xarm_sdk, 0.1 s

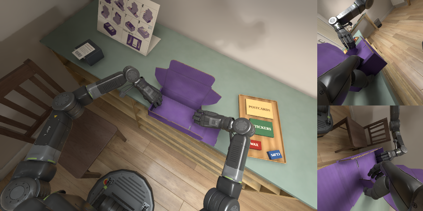R 677 -146 857, 43 29 -86, -49 87 5, 36, tips 15 21 124, 21 73 125, 4 73 125, -12 73 121, -27 74 109. L 624 122 820, 10 -14 -98, 6 99 -13, 3, tips 17 -44 122, 22 -63 125, 4 -61 124, -12 -60 121, -27 -60 109. Base. Camera 319 -62 1602, 37 18 -91, 54 -84 5
right.set_servo_cartesian([677.0, -145.6, 857.0, 176.8, 30.7, -152.4])
right.set_gripper_position(322)
right.move_thumb(14.7, 21.3, 124.5)
right.move_index(20.6, 72.5, 125.1)
right.move_middle(4.4, 72.8, 124.9)
right.move_ring(-12.3, 73.1, 121.4)
right.move_little(-27.5, 74.5, 109.3)
left.set_servo_cartesian([623.7, 122.0, 820.2, -172.2, 6.3, 177.5])
left.set_gripper_position(24)
left.move_thumb(16.5, -44.3, 122.4)
left.move_index(22.5, -62.8, 124.9)
left.move_middle(4.2, -61.1, 123.8)
left.move_ring(-11.9, -59.8, 121.3)
left.move_little(-26.7, -60.2, 109.2)
base.move(0.0, 0.0, 0.0)

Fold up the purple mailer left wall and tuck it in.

right.set_servo_cartesian([683.0, -141.0, 843.8, 176.9, 30.7, -152.4])
right.set_gripper_position(323)
right.move_thumb(14.9, 21.7, 124.4)
right.move_middle(4.4, 73.4, 124.9)
right.move_little(-27.5, 74.6, 109.3)
left.set_servo_cartesian([623.4, 122.0, 819.4, -172.2, 6.1, 177.4])
left.set_gripper_position(0)
left.move_thumb(19.3, -76.2, 102.5)
left.move_index(20.2, -40.8, 115.7)
left.move_middle(4.6, -50.5, 119.5)
left.move_ring(-11.6, -56.4, 120.2)
left.move_little(-26.6, -59.9, 109.1)
